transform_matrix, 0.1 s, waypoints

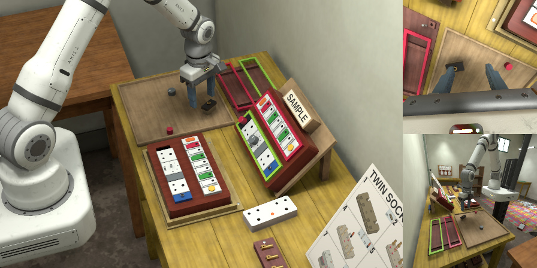R 530 276 85, 0 0 -100, -87 -49 0, 59. Base. Camera 177 -1162 1225, 18 74 -65, 96 -28 -6
matrix: 0.486 -0.874 -0.003 0.530 -0.874 -0.486 -0.002 0.276 0.000 0.004 -1.000 0.085; gripper: 0.059
base: 0.000 0.000 0.000

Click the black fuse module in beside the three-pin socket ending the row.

matrix: 0.555 -0.832 0.002 0.554 -0.832 -0.555 0.004 0.303 -0.003 -0.004 -1.000 0.068
